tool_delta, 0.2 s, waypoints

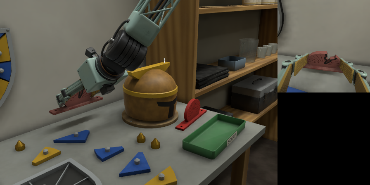R -230 308 898, -58 57 59, 71 0 70, 118. Camera 420, -1 32 95, 100 3 0

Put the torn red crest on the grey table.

R477501515501500500492
